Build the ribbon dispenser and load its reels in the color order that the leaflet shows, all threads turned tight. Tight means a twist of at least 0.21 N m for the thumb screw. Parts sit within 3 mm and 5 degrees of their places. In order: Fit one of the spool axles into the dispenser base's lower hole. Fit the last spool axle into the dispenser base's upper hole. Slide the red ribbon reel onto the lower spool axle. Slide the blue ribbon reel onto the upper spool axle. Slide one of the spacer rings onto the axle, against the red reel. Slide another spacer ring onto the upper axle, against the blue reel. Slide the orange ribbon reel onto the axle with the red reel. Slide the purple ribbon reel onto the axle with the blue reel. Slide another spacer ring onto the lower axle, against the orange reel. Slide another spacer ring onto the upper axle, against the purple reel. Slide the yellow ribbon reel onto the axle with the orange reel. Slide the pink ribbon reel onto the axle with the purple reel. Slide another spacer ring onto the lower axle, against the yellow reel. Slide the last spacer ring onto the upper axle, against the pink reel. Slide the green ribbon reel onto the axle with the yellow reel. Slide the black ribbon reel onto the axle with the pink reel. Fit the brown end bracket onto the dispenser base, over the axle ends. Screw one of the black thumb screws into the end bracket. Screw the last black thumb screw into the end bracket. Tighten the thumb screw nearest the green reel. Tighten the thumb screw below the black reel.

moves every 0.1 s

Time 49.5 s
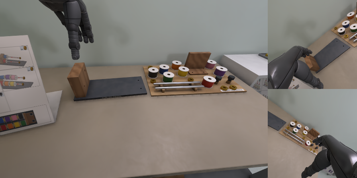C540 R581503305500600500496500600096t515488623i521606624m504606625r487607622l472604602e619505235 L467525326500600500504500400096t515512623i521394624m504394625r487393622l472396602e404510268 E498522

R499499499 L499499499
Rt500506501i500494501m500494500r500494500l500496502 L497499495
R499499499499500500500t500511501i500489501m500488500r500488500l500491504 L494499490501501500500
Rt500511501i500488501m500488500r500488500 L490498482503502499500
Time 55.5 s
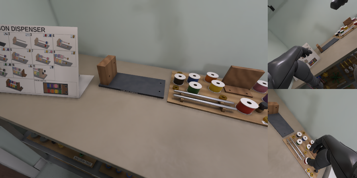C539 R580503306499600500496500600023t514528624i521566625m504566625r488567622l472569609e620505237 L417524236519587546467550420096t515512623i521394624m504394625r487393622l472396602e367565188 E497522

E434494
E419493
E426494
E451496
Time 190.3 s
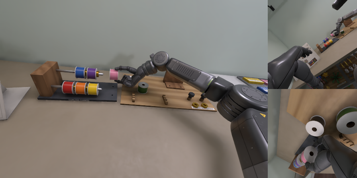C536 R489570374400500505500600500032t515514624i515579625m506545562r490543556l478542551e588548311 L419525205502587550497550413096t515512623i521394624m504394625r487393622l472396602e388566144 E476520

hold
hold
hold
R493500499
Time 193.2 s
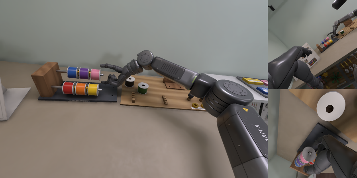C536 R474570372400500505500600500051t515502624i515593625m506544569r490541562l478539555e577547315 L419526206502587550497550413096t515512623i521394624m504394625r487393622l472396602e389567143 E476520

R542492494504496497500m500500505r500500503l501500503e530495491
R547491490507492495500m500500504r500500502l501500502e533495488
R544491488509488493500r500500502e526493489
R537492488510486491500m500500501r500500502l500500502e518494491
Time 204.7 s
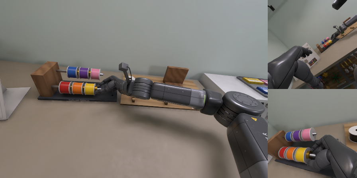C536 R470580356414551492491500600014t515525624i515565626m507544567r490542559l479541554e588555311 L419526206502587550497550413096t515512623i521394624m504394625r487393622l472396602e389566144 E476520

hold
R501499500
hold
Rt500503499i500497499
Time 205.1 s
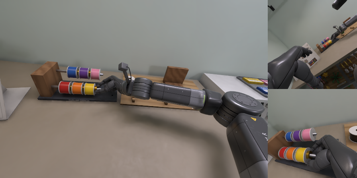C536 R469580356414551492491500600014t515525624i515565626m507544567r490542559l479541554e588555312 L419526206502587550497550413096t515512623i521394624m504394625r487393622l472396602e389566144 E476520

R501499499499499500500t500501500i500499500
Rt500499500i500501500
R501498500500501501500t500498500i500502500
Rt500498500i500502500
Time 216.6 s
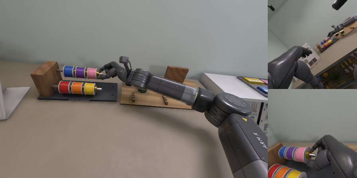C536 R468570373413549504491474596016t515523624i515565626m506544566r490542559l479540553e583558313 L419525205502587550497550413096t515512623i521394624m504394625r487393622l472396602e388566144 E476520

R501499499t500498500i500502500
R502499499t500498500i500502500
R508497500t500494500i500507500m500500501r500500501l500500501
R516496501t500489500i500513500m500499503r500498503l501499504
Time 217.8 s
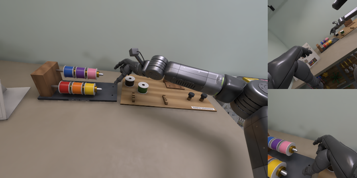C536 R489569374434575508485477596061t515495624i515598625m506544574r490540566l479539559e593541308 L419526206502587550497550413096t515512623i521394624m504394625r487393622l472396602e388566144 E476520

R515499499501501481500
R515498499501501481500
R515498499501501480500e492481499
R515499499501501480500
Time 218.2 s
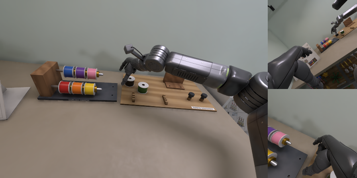C536 R495570374457590509481481596060t515495624i515598625m506544574r490540566l478539559e591534307 L419526206502587550497550413096t515512623i521394624m504394625r487393622l472396602e388566144 E476520

R514499499501501481500
R514501499501501481500
R514500500501501481500
R515501499501501480500
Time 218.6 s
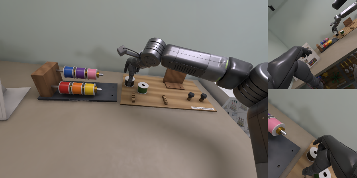C536 R502571374483598511477486596060t515495624i515598625m506544574r490540566l478539559e587529308 L419526206502587550497550413096t515512623i521394624m504394625r487393622l472396602e389566144 E476520

R515500499501501480500
R514501499501502481500e485486500
R514501500501502481500e484486500
R514501499501501481500e484488500
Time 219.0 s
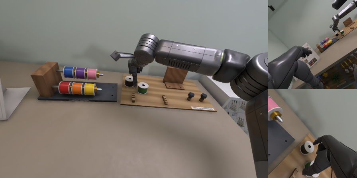C536 R509572374511599512476491597060t515495624i515598625m506544574r490540566l478539559e581524308 L419526206502587550497550413096t515512623i521394624m504394625r487393622l472396602e389567144 E476520

R515501499501501481500
R515502499500501481500
R516501499501501482500
R518502498501501484500
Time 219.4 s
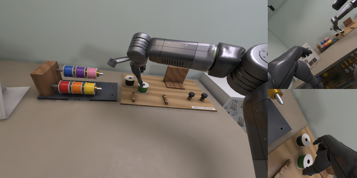C536 R516572373537592512475497597060t515495624i515598625m506544574r490540566l478539559e576520308 L419525205502587550497550413096t515512623i521394624m504394625r487393622l472396602e388566144 E476520

R521503499500501488500
R521503500500501492500
R514502500500500496500
R506500499
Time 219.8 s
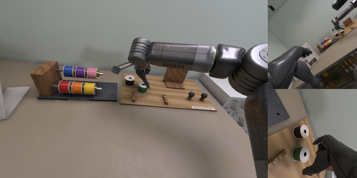C536 R524573373549587512476500597060t515495624i515598625m506544574r490540566l478539559e576520307 L419525205502587550497550413096t515512623i521394624m504394625r487393622l472396602e388566144 E476520

hold
hold
R499499498
R497499497
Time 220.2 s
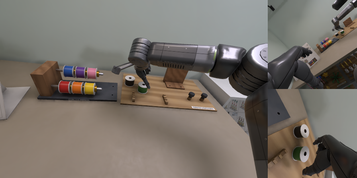C536 R523573372549587512476500597060t515495624i515598625m506544574r490540566l478539559e577520307 L419525205502587550497550413096t515512623i521394624m504394625r487393622l472396602e388566144 E476520

hold
hold
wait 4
R501500500
hold
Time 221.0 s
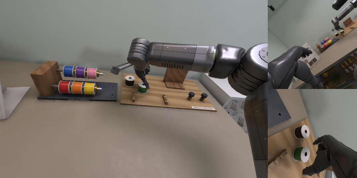C536 R523573372549587512476500597060t515495624i515598625m506544574r490540566l478539559e576520307 L419525205502587550497550413096t515512623i521394624m504394625r487393622l472396602e388566144 E476520

hold
hold
R501505499t500506500i500494500
R501510499t500511500i500488500e499501501
R501514499t500512500i500488500
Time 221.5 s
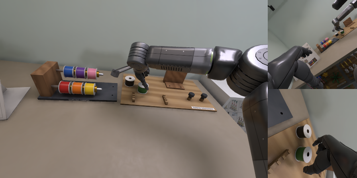C536 R523577373549587512476500597048t515503624i515589625m506544574r490540566l478539559e576521308 L419526206502587550497550413096t515512623i521394624m504394625r487393622l472396602e389566144 E476520

R501512499t500511500i500488500
R501511499t500511500i500488500
R501507500t500510500i500495500
R501504500t500498500
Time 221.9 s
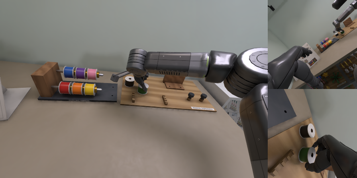C536 R522581373549586512476500597033t514513625i515580625m506544574r490540566l478539559e575522309 L419526206502587550497550413096t515512623i521394624m504394625r487393622l472396602e389567144 E476520

R501500500t501501500i500496500
R501491500t502506499i501490499m500500497r500500498l500500498
R501482499t501511499i501488499r500500497l501500497
R498476497500501503500t500511499i501490499m500500497
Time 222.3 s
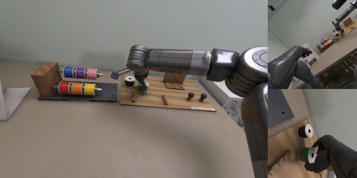C536 R522577372548587512476500597033t516512624i515577625m506544571r490540563l479539557e576522309 L419526206502587550497550413096t515512623i521394624m504394625r487393622l472396602e389567144 E476520

R496475496499501506500t500513499i501488498m500500497r500500497l501501498
R493480495498501510500m500500497r500500497l500500498e507494495
R491487495498501514500m500500497l500500498e509497496
R490492494497501517500m500500497r500500497l500500498
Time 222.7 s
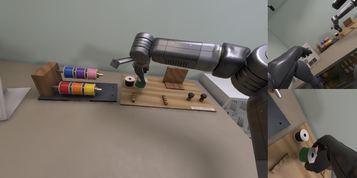C536 R518571371534594509478499597033t515512624i515577625m506544568r490540560l479540555e578520307 L419526206502587550497550413096t515512623i521394624m504394625r487393622l472396602e389567144 E476520

R491494494497501519500
R491497494497502519500m500500497r500501497l500501498
R492498494497502519500
R491499494496501519500
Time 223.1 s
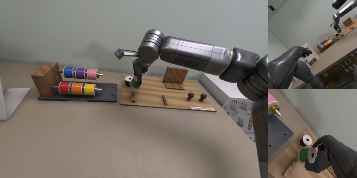C536 R513570368508600504481497598033t515512624i515577625m507544564r491541557l479541552e585523306 L419526206502587550497550413096t515512623i521394624m504394625r487393622l472396602e389567144 E476520

R491499494497501519500m500501498r499501499l500501499
R491500494497502519500e516511497
R492501493497502520500e517511496
R492502494497501519500t499513499r500501499l500500499e517512496
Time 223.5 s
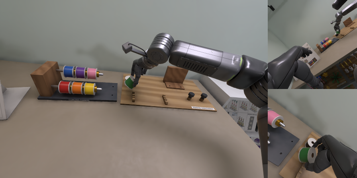C536 R508570365480598500484496599033t515512624i515577625m506545563r490542557l478542552e592527305 L419526206502587550497550413096t515512623i521394624m504394625r487393622l472396602e389566144 E476520

R491503494497501519500e517514496
R491504494497501519500e515515497
R491506494496501519500e515516497
R492505494496502519500
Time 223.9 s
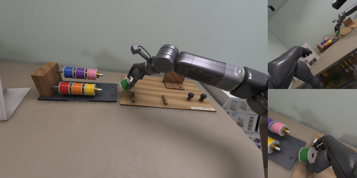C536 R503572363455589496486497599033t514513624i515577625m507545563r490542556l478542551e598534304 L419526206502587550497550413096t515512623i521394624m504394625r487393622l472396602e389567144 E476520

R492506493497502519500
R492506494497501519500t502513499r500501500
R492508494497501519500
R492508494497502520500
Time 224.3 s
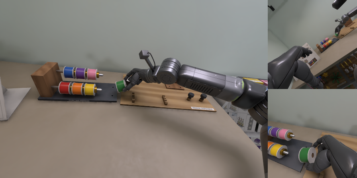C536 R498575361433574494489498599033t515513625i515577625m507545563r490543556l478542551e603541302 L419526206502587550497550413096t515512623i521394624m504394625r487393622l472396602e389567144 E476520

R491508494497502519500
R490508494497501518500
R489508493498501516500
R488509492498501512500
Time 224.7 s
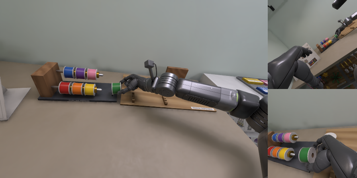C536 R493578359417555493491499600033t515513625i515577625m507545563r490543556l478542551e605548301 L419526206502587550497550413096t515512623i521394624m504394625r487393622l472396602e389567144 E476520

R487509492499500509500
R491505494499500505500e497506503
R497501497
hold
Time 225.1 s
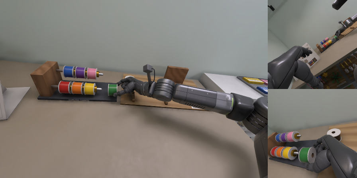C536 R490580356414550492491500600033t515513625i515577625m507545563r490543556l478542551e605551302 L419525206502587550497550413096t515512623i521394624m504394625r487393622l472396602e388566144 E476520

hold
R494501501500500502500
R488503502500499503500
R484503502500499504500
R486501502500499504500
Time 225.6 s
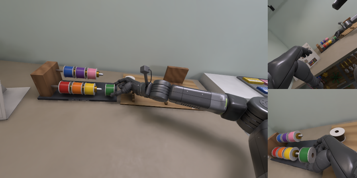C536 R487581357413548492491500600033t515513625i515577625m506545563r490543556l478542551e601553304 L419526206502587550497550413096t515512623i521394624m504394625r487393622l472396602e388566144 E476520

R488500500
R489499499
R489498498
R487499498
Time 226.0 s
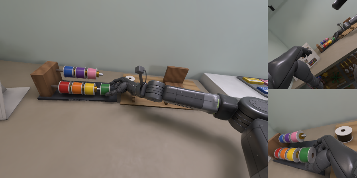C536 R481581357411545491490500599033t515513625i515577625m507545563r490543556l478542551e598555307 L419526206502587550497550413096t515512623i521394624m504394625r487393622l472396602e388566144 E476520

R483499497
R479498497
R479498497e482501509
R480498497
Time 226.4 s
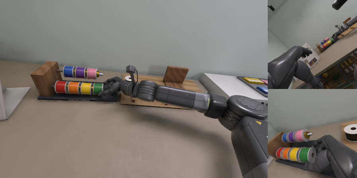C536 R472581356411545491490500599033t515513625i515577625m507545563r490543556l478542551e591556310 L419525206502587550497550413096t515512623i521394624m504394625r487393622l472396602e388566144 E476520

R485498498
R490499498
R496499499
hold
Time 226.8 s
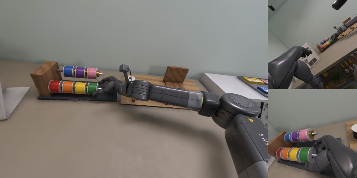C536 R468581356411545491490500600033t515513625i515577625m507545563r490543556l478542551e588557312 L419525205502587550497550413096t515512623i521394624m504394625r487393622l472396602e388566144 E476520

hold
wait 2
R500499499500499500500t501509499i501491499
Rt500503500i500497500
Rt500499500i500501500
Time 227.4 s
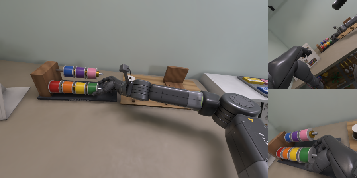C536 R468581356411545490489500599033t515512624i515577625m507545563r490543556l478542551e587556312 L419525206502587550497550413096t515512623i521394624m504394625r487393622l472396602e388566144 E476520

R500499500500501500500t500499500i500501500
Rt500498500i500502500
R502499499t500498500i500502500
R509497500t500495500i500507500m500500502r500499501l500499501
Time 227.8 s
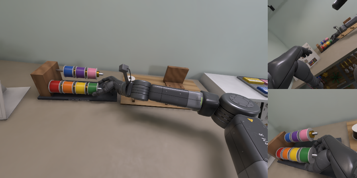C536 R467581356411546491490500600037t515510625i515579625m507545563r490543556l478542551e587557312 L419525205502587550497550413096t515512623i521394624m504394625r487393622l472396602e388566144 E476520

R518495501t500490500i500512500m500499506r500500503
R526493504500500497500t500486500i500515500r500499504l501498505
R530493507500501494500i500512500m500500506r500497504l501499504
R527492509499503488500m500500506r500498505e511471493
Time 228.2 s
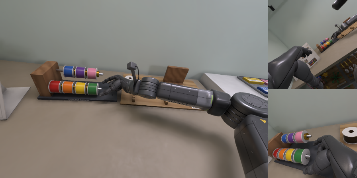C536 R477579358413549492491500600059t514496625i515596625m506544569r490541560l478539555e594552309 L419525205502587550497550413096t515512623i521394624m504394625r487393622l472396602e388566144 E476520

R520494509498504483500r500500504l500500502e501469497
R514492509499503481500r500501503e493469500
R511495509499503480500t500501500r500500502l500500502
R510494510499504480500r500500502
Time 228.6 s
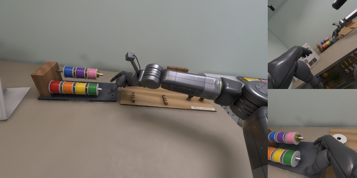C536 R484578362428569495497504600061t515495625i515598625m506544574r490541564l478539557e592541308 L419526206502587550497550413096t515512623i521394624m504394625r487393622l472396602e389566144 E476520

R510494510498504480500l500500502
R510494510498505480500r500500501
R509495510499504481500
R508495511499504481500l501500501
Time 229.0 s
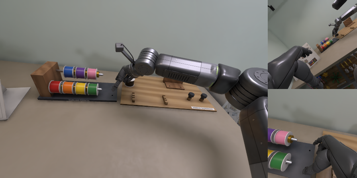C536 R488577366447585496503507600060t515496625i515598625m506544574r490541566l478539559e584533310 L419526206502587550497550413096t515512623i521394624m504394625r487393622l472396602e389566144 E476520

R509495512498504480500
R508495511498504480500e470482503
R508496511499504480500e467484502
R508496511499505480500e467486501
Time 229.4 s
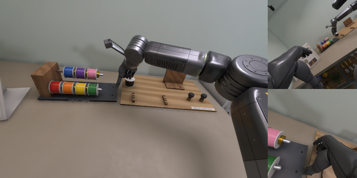C536 R493576371475597496512507599060t515496625i515598625m506544574r490541566l479539560e572527311 L419526206502587550497550413096t515512623i521394624m504394625r487393622l472396602e389566144 E476520

R508497512499505480500
R508496512499504481500
R508497512499504481500
R509497512499504480500
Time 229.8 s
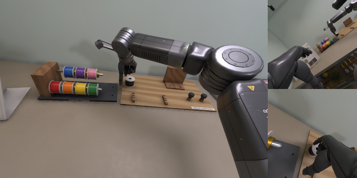C536 R497575376503600494520505598060t515496625i515598625m506544574r490541566l479539560e558524312 L419526206502587550497550413096t515512623i521394624m504394625r487393622l472396602e389566144 E476520

R508498512499504480500
R509498513499504481500
R510497513499503484500
R512497514499503487500
